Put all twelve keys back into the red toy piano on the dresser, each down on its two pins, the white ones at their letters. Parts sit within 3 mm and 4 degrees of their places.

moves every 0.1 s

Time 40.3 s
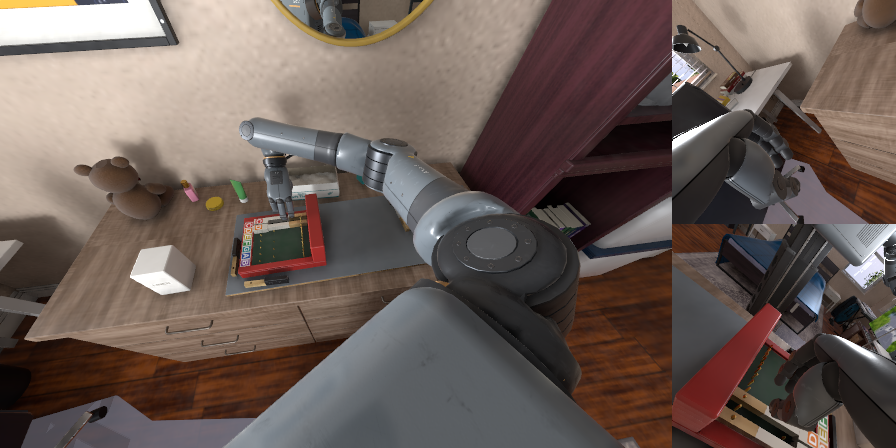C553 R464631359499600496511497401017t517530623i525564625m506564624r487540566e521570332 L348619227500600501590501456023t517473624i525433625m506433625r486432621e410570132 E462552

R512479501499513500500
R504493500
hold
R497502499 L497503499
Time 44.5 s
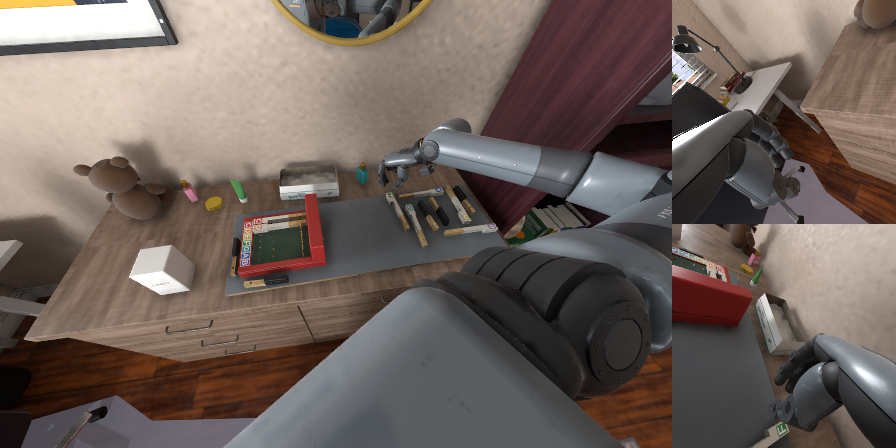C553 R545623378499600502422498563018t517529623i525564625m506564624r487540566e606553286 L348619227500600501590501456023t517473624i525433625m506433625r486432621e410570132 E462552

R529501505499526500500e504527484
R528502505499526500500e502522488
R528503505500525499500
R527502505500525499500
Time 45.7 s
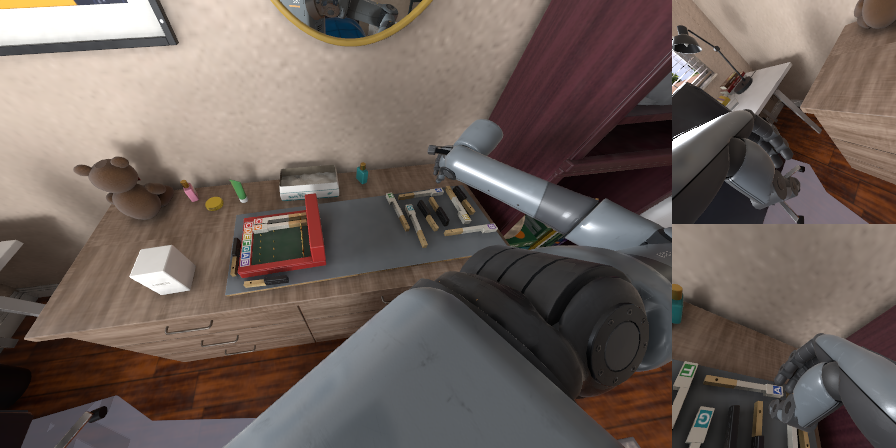C553 R585623387500600501529499596018t517529623i525564625m506564624r487540566e608568275 L348619227500600501590501456023t517473624i525433625m506433625r486432621e410570132 E462552

R528501505500525500500
R528501505499525500500
R528502505499525500500
R528508505500525499500
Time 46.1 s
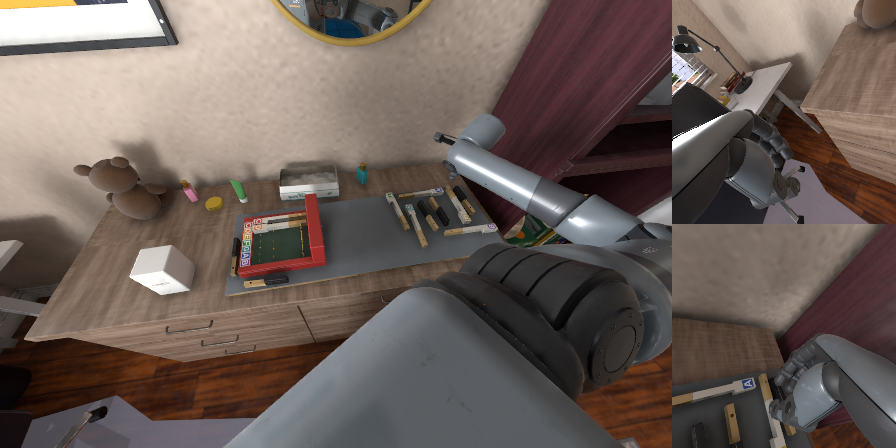C553 R599623390500600500563500578018t517529623i525564625m506564624r487540566e606570280 L348619227500600501590501456023t517473624i525433625m506433625r486432621e410570132 E462552

R528516505499525499500e488505528
R529524505499526500500e485508531
R529531505500526500500
R526533504500524500500
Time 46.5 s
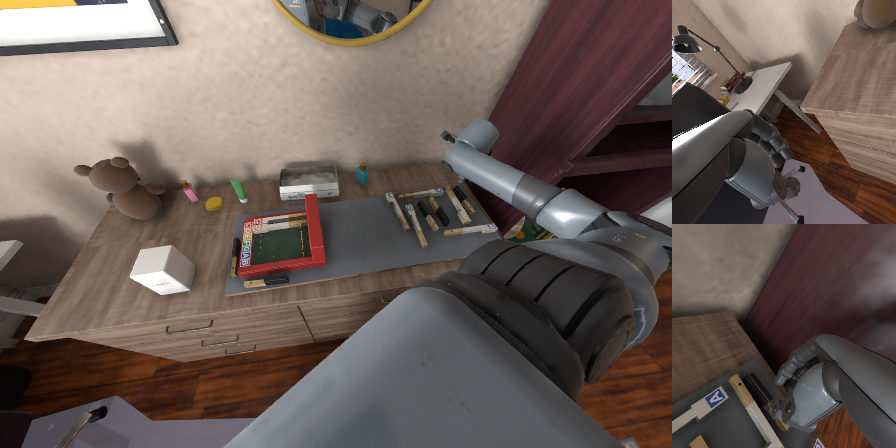C553 R610631393500600499585500552018t517529623i525564625m506564624r487540566e602573288 L348619227500600501590501456023t517473624i525433625m506433625r486432621e410570132 E462552

R522531502500523500500
R515524500500517500500
R507515499500511500500
R502508497
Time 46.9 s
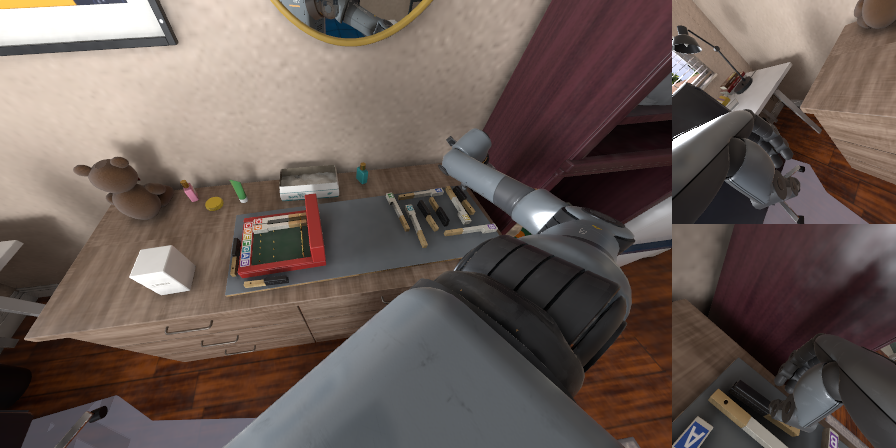C553 R620644395500600499597500523018t517529623i525564625m506564624r487540566e596578295 L348619227500600501590501456023t517473624i525433625m506433625r486432621e410570132 E462552

hold
R499501497500500500500
R498500497
hold
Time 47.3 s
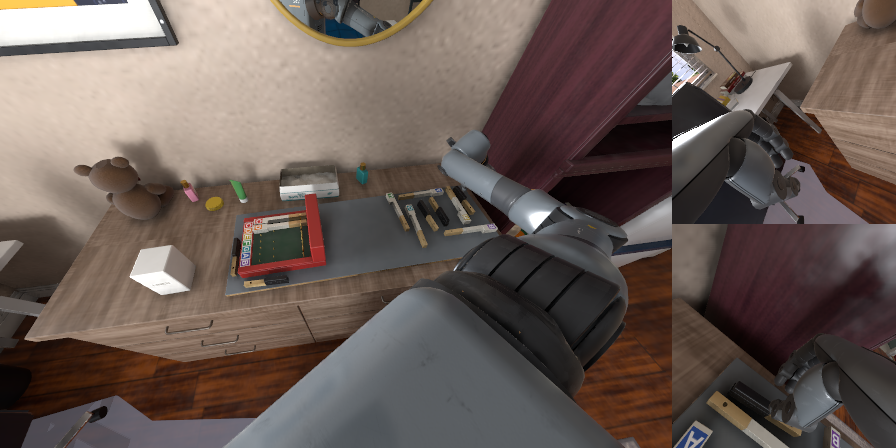C553 R620644395500600499598500522018t517529623i525564625m506564624r487540566e595579295 L348619227500600501590501456023t517473624i525433625m506433625r486432621e410570132 E462552

R498502496
R498505495
R498510495500499500500
R497514496
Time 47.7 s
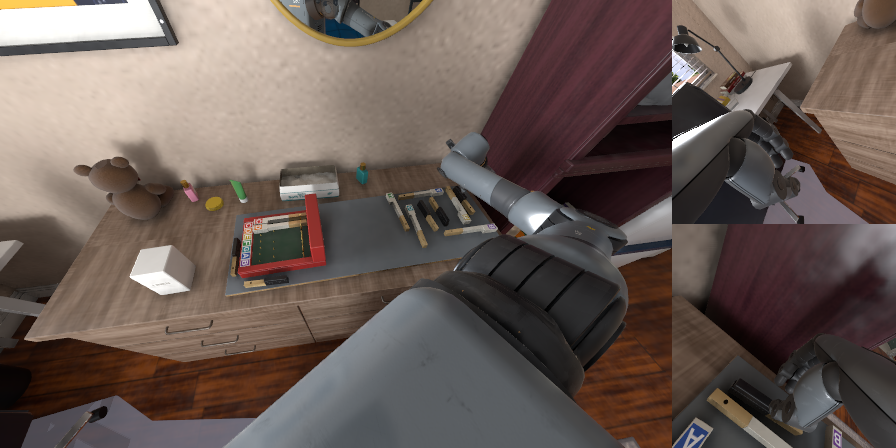C553 R620646394500600500597500522018t517529623i525564625m506564624r487540566e595580295 L348619227500600501590501456023t517473624i525433625m506433625r486432621e410570132 E462552

R497516497
R497515497t500502500i500499500m500498500
R498511497t500504499i500498499m500498499
R498507497t500501500i500499500m500499500
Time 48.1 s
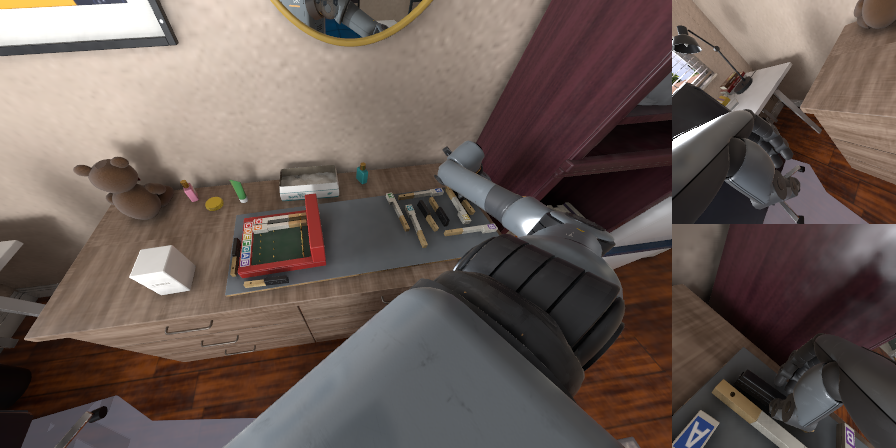C553 R620652394500600499597500523016t517531623i525563624m506563624r487540566e594582295 L348619227500600501590501456023t517473624i525433625m506433625r486432621e410570132 E462552

R498504497t500504499i500497499m500498499
Rt501512496i499494498m500494498r500500497
Rt500499501i500500501m500500501r500500501
Rt500502500i500499500m500499500r500500501
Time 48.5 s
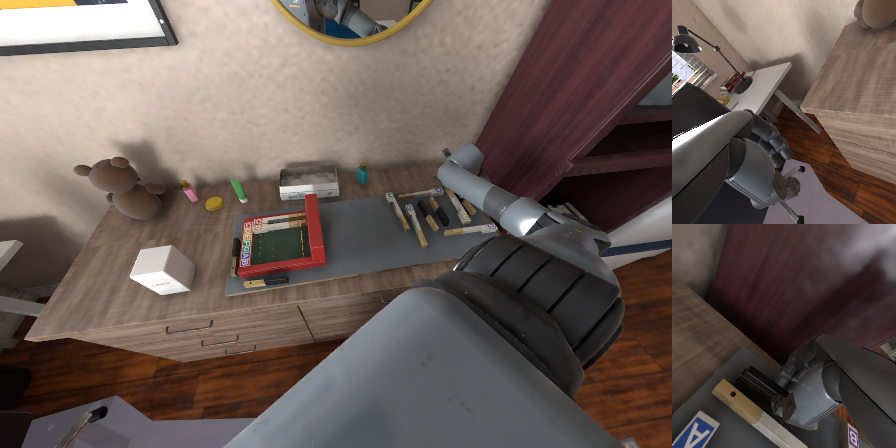C553 R620653394500600499597500523010t517534622i525561624m506561624r487540565e593583295 L348619227500600501590501456023t517473624i525433625m506433625r486432621e410570132 E462552

Rt501510497i500494498m500496498r500500498
Rt502520492i499490496m500491495
Rm500492496
Rt503518493i499490497m500491497r500500497
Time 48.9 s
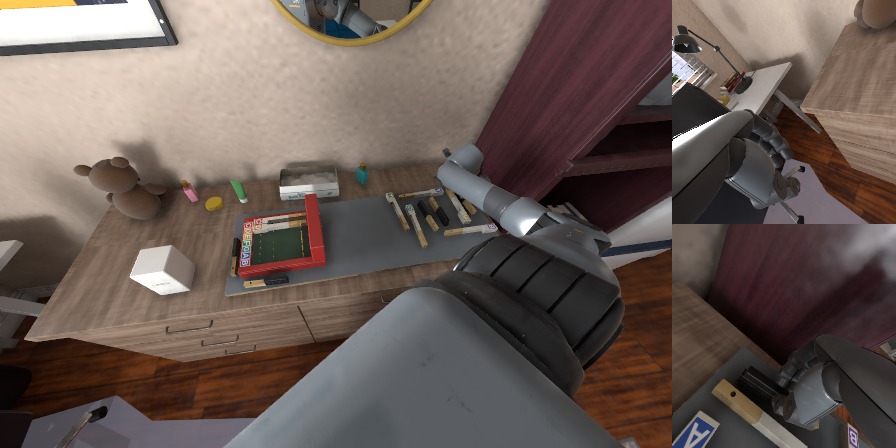C553 R620653394500600499597500523007t517536622i525560624m506560623r487540563e593583295 L348619227500600501590501456023t517473624i525433625m506433625r486432621e410570132 E462552

hold
Rr500500497
Rr500500497
hold
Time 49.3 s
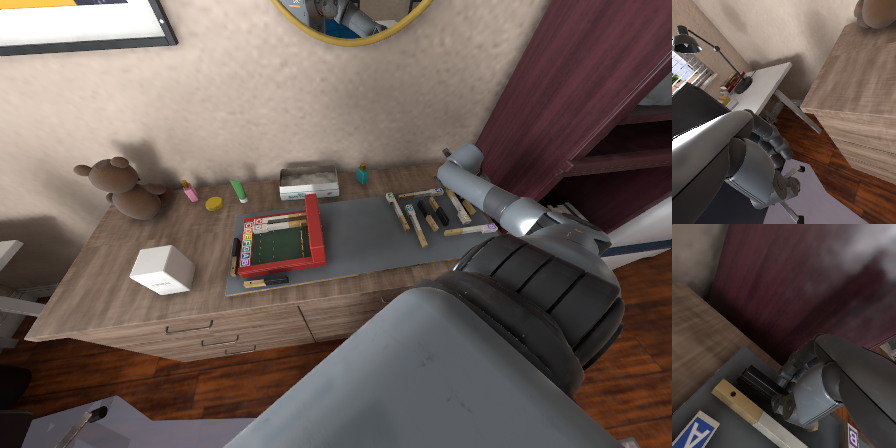C553 R620653394500600499597500523007t517536622i525560624m506559624r487540560e593583295 L348619227500600501590501456023t517473624i525433625m506433625r486432621e410570132 E462552

Rr500501498
hold
R495499497
Rr500501499
hold
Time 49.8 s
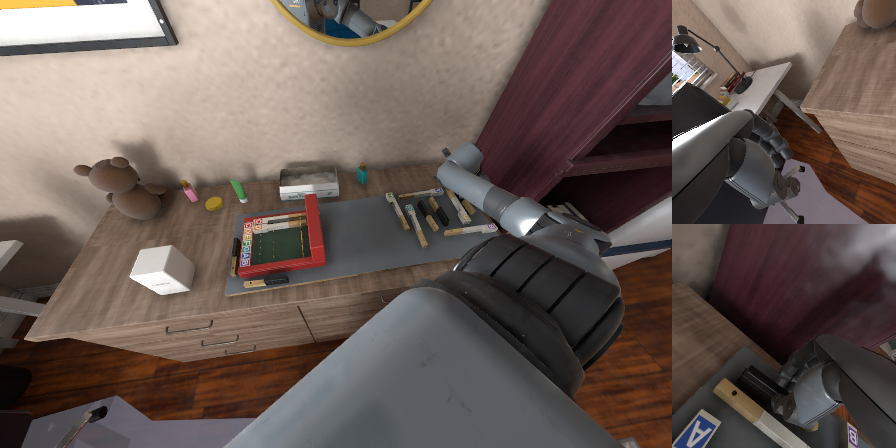C553 R619653394500600500597500523007t517536622i525560624m506559624r487542558e593583295 L348619227500600501590501456023t517473624i525433625m506433625r486432621e410570132 E462552

hold
R497495497
R497487497
R497476497e496493512
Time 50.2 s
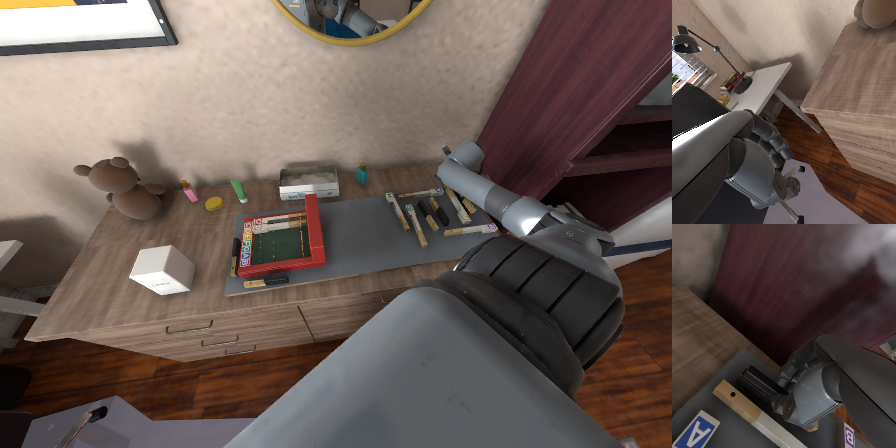C553 R619651394500600500597500523007t517536622i525560624m506559624r487542557e594582295 L348619227500600501590501456023t517473624i525433625m506433625r486432621e410570132 E462552

R497467497
R498462497
R497461496
R494461496499499501500
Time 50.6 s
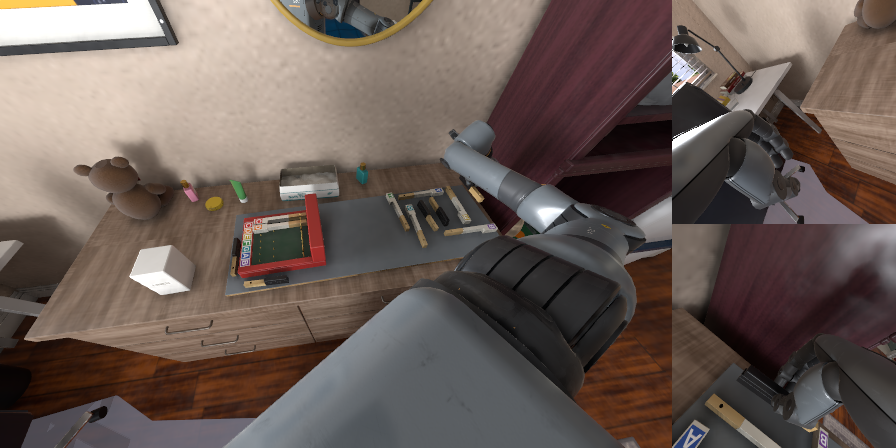C553 R619637394500600500597500523007t517536622i525560624m506559624r487542557e598575294 L348619227500600501590501456023t517473624i525433625m506433625r486432621e410570132 E462552

R489461496499497500500
R478463494499493500500e501488506
R467466492499490500500e502488503
R457474491499488500500
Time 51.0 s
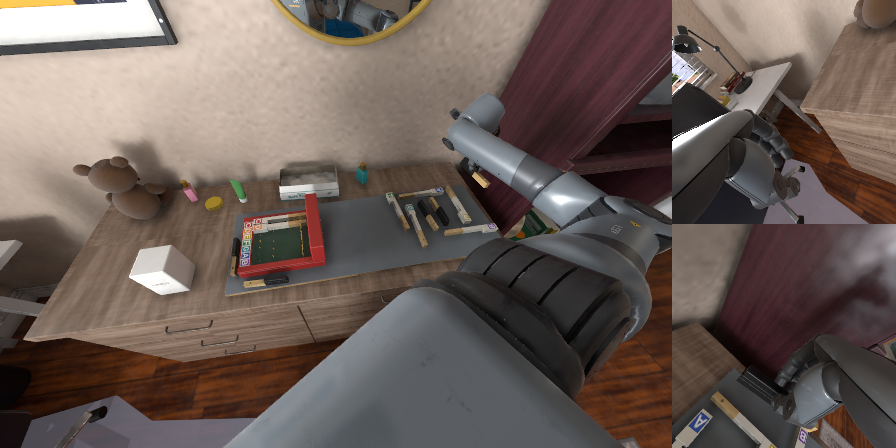C553 R611618393500600500595500532007t517536622i525560624m506559624r487542557e601569291 L348619227500600501590501456023t517473624i525433625m506433625r486432621e410570132 E462552

R449484490499487500500
R445494489498486500500
R444500489498486500500e497499506
R444502489499486500500e497498507
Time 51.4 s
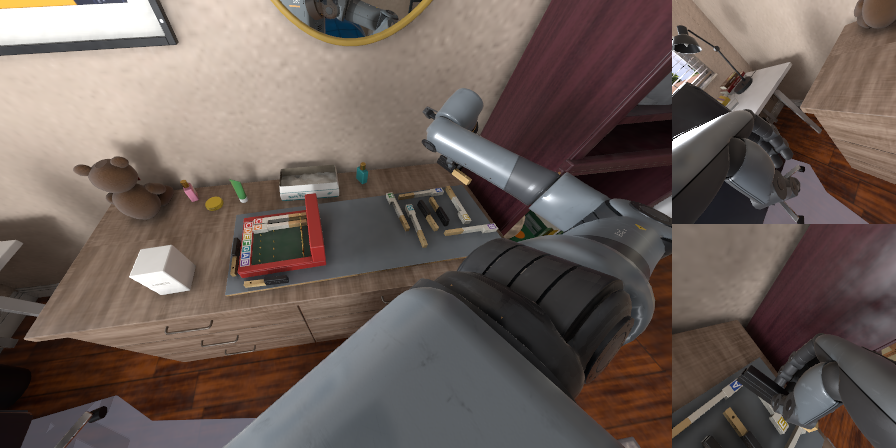C553 R589613388501600499586500551007t517536622i525560624m506559624r487542557e602569290 L348619227500600501590501456023t517473624i525433625m506433625r486432621e410570132 E462552

R445501489499487500500e496498509
R445501489499487500500
R445501489499486499500
R445501489498486499500t502517494r500501499
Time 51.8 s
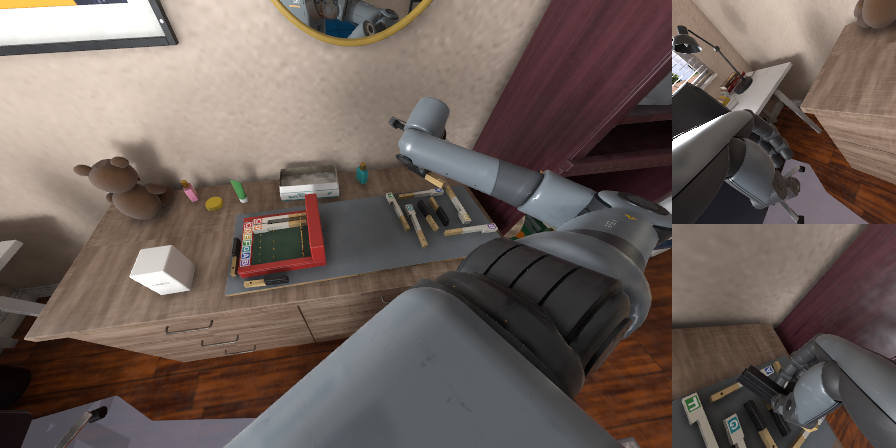C553 R566613384503600498574499567007t517536622i525560624m506559624r487542557e600568294 L348619227500600501590501456023t517473624i525433625m506433625r486432621e410570132 E462552

R445501489498486500500
R445501489499487500500e492496514
R444501490499487500500e491494516
R443501490499486500500
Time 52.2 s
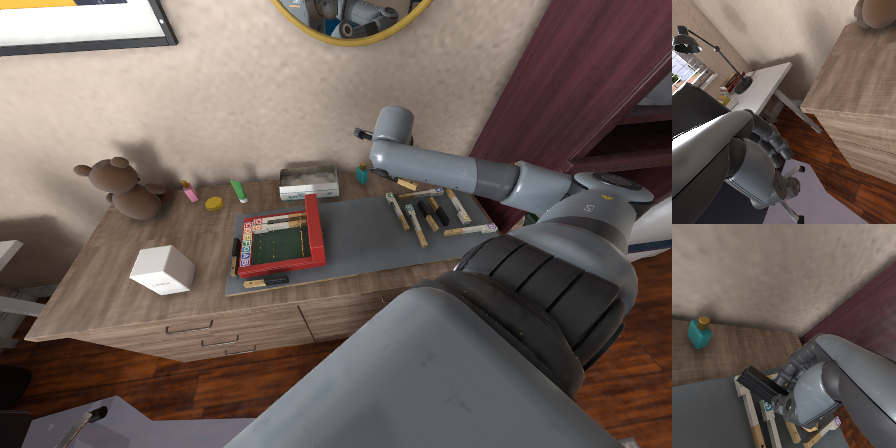C553 R543613379504600498559499581007t517536622i525559624m506559624r486543556e595565303 L348619227500600501590501456023t517473624i525433625m506433625r486432621e410570132 E462552

R443501490499486500500
R443501490499487500500
R443502490499487500500
R442502490499486500500
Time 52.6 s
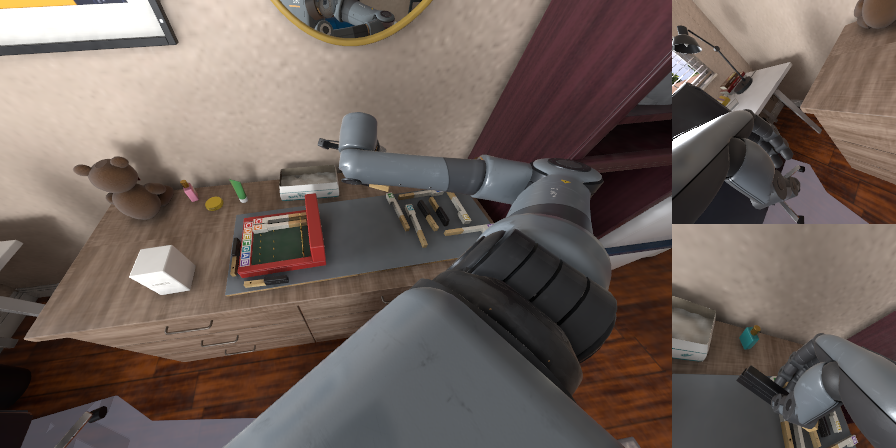C553 R520613374506600498541499591007t517536622i525559624m506559624r486543556e585568313 L348619227500600501590501456023t517473624i525433625m506433625r486432621e410570132 E462552

R442502489499486500500 L498502499
R443502490499486500500
R445502490499487500500
R445502490499487500500
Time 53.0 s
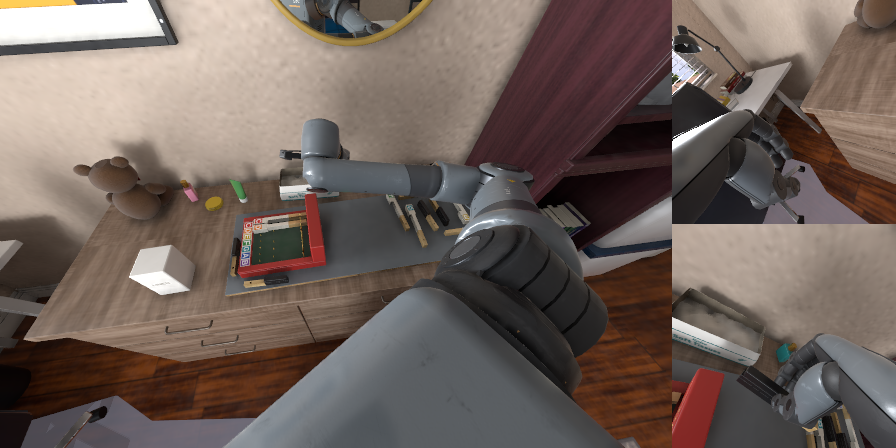C553 R499613370507600498523500597007t517536622i525559624m506559624r486543556e570576321 L348619227500600501590501456023t517473624i525433625m506433625r486432621e410570132 E462552

R445502490499487500500
R445502490500487500500e481503507
R446502490500486500500e483501506
R448502490500486500500e483501505
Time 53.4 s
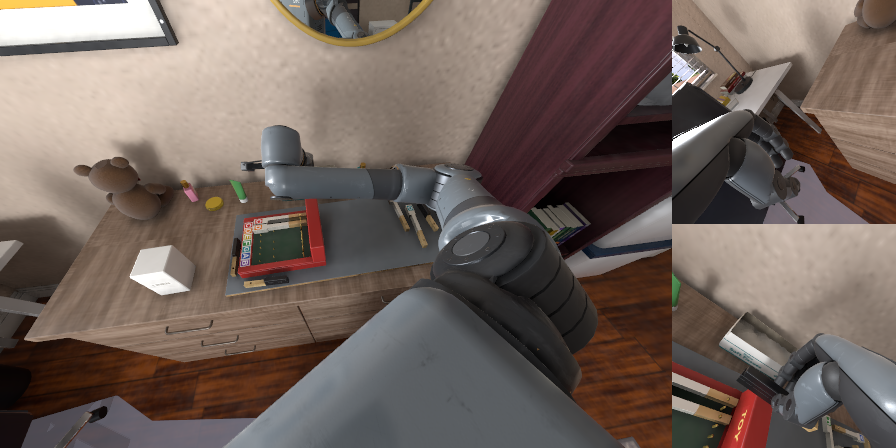C553 R473613365509600500500500600007t517536622i525559624m506559624r486543556e553580327 L348619227500600501590501456023t517473624i525433625m506433625r486432621e410570132 E462552

R451503491499487500500e485501504
R460504493499489500500e493501501
R471508494500491500500e502500499
R483517497500495500500e512502497
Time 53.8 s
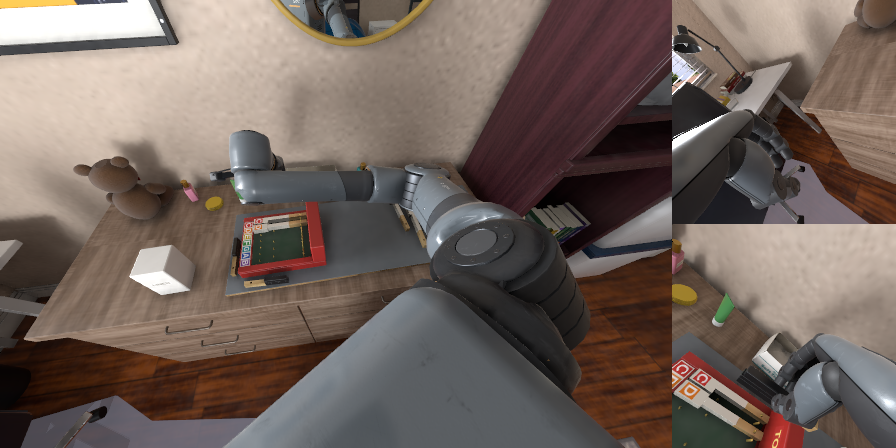C553 R456614361510600501483501599007t517536622i525559624m506559624r486543556e540582328 L348619227500600501590501456023t517473624i525433625m506433625r486432621e410570132 E462552

R492525499e519506495
R497533500e522508494
R498536500
R499536500
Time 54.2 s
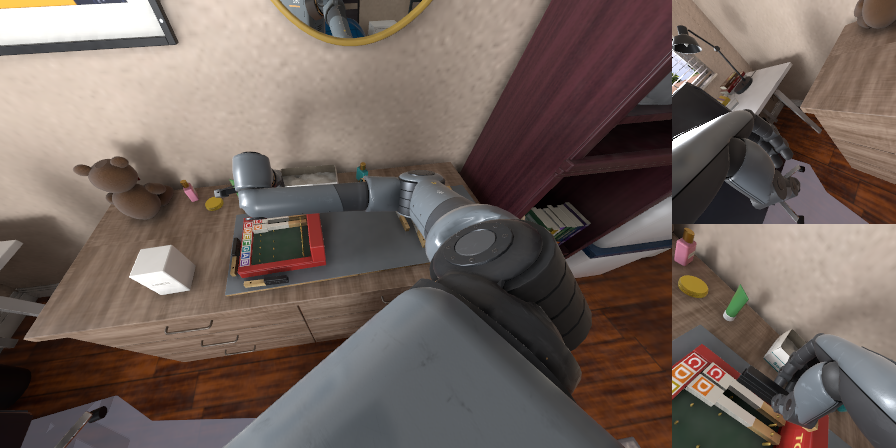C553 R454626361510600501482501598007t517536622i525559624m506559624r486543556e539585326 L348619227500600501590501456023t517473624i525433625m506433625r486432621e410570132 E462552

R499533500
R499525500
R499517499500499500500
R499509500 L498502501
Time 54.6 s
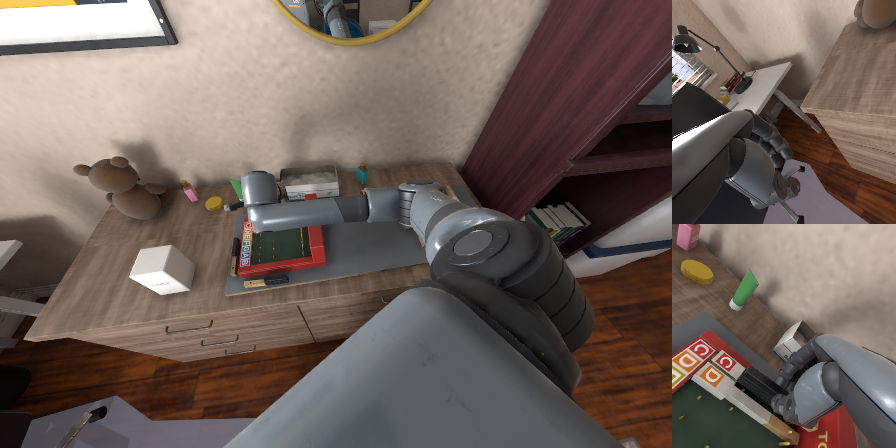C553 R454637361510600501481500598007t517536622i525559624m506559624r486543556e540589324 L348619227500600501590501456023t517473624i525433625m506433625r486432621e410570132 E462552

R499504500500500500500
hold
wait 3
R499503499
hold
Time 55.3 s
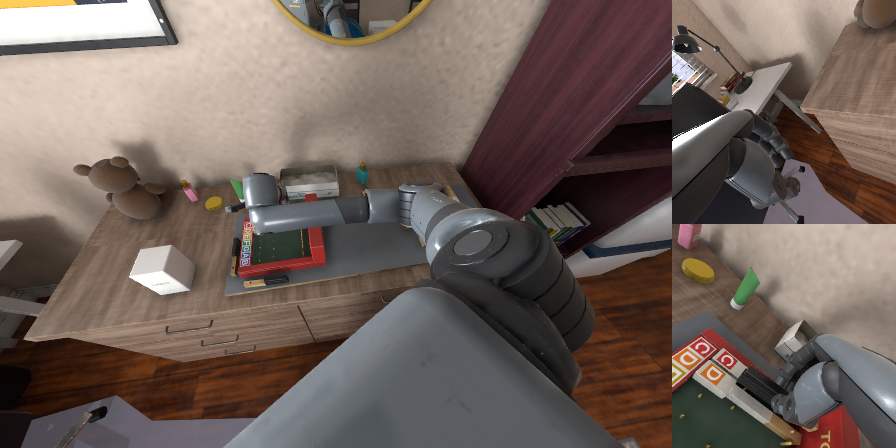C553 R454638361509600501481500598007t517536622i525559624m506559624r486543556e540589324 L348619227500600501590501456023t517473624i525433625m506433625r486432621e410570132 E462552

hold
hold
R500502500502500501500
R502503501504499503500
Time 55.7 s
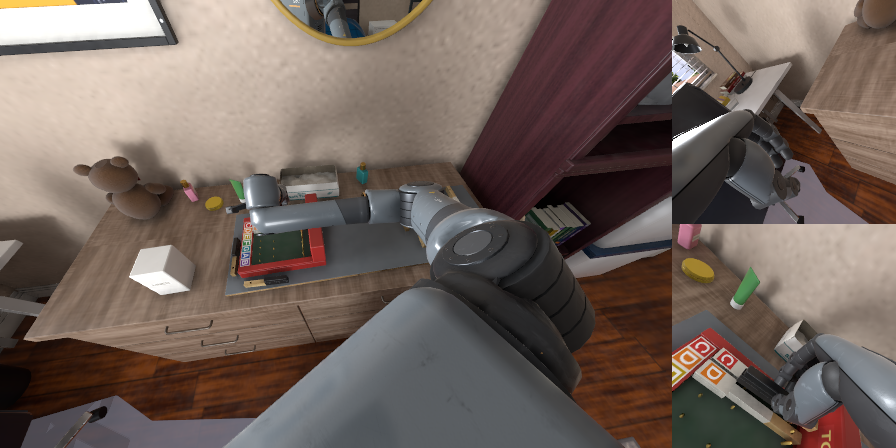C553 R454638361509600502481500598007t517536622i525559624m506559624r486543556e541590324 L348619227500600501590501456023t517473624i525433625m506433625r486432621e410570132 E462552

R502503501504499503500
R502503500504500503500
R501504500
R499504500
